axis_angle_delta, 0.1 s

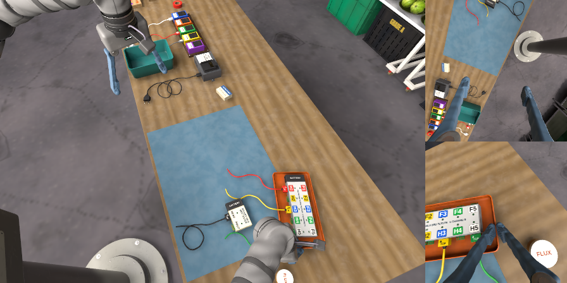R 791 -272 21, 43 -22 -87, -45 -89 0, 2. L 549 276 410, -3 4 -100, -99 -12 2, 124. Camera 515 -240 871, 22 46 -86, 89 -46 -2

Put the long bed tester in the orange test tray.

right position: 0.7 -0.3 0.0; rotation: -0.08 -0.31 0.95 1.6; gripper: 0.0
left position: 0.0 0.0 0.0; gripper: 12.4
